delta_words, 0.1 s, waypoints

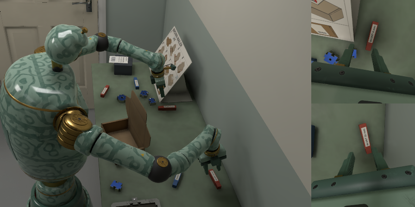R 334 1154 1028, 21 98 4, 94 -22 27, 44. L 122 1140 1546, 23 97 7, 15 3 -99, 44. Base. Camera 1245, 5 62 78, 100 -8 0

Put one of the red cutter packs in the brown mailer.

R right 21 down 52 away 16 cw 1 close 2 L right 14 down 43 near 16 tipaway 0 B500500500
